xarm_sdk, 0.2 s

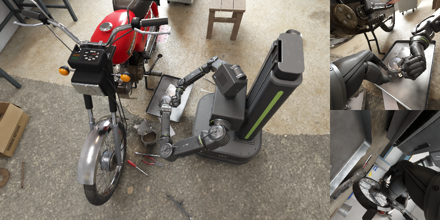R 427 -112 133, 69 71 -13, -71 70 1, 0, tips 15 31 90, 16 44 92, 6 37 57, -9 35 50, -18 34 46. L 444 -81 185, -18 -28 -94, -72 69 -7, 9, tips 12 -24 105, 13 -54 105, 5 -37 62, -8 -34 56, -18 -33 50. Base. Camera 175 650 1551, 18 -44 -88, -97 -24 -7
right.set_servo_cartesian([427.3, -112.2, 133.5, 174.4, 82.7, -140.0])
right.set_gripper_position(0)
right.move_thumb(14.7, 30.9, 90.4)
right.move_index(16.4, 43.9, 91.7)
right.move_middle(5.6, 37.4, 56.6)
right.move_ring(-8.6, 35.3, 50.4)
right.move_little(-17.8, 34.0, 45.7)
left.set_servo_cartesian([444.0, -81.3, 185.2, -176.0, -19.2, -134.9])
left.set_gripper_position(93)
left.move_thumb(12.3, -23.9, 104.7)
left.move_index(13.1, -54.1, 105.5)
left.move_middle(5.1, -36.6, 62.3)
left.move_ring(-8.1, -33.8, 55.7)
left.move_little(-17.7, -33.1, 50.3)
base.move(0.0, 0.0, 0.0)

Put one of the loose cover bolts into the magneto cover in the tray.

right.set_servo_cartesian([429.5, -106.3, 137.1, 182.3, 86.1, -131.4])
right.set_gripper_position(3)
right.move_thumb(15.2, 33.1, 89.4)
right.move_index(16.1, 40.6, 89.8)
right.move_middle(5.6, 37.3, 55.9)
right.move_ring(-8.9, 35.3, 50.1)
right.move_little(-17.8, 34.1, 45.2)
left.set_servo_cartesian([432.2, -102.5, 175.2, -175.8, -19.2, -135.1])
left.set_gripper_position(95)
left.move_thumb(12.5, -23.8, 104.9)
left.move_index(12.8, -54.5, 105.5)
left.move_middle(5.1, -36.9, 62.2)
left.move_ring(-8.7, -33.7, 55.5)
left.move_little(-17.5, -33.1, 50.5)
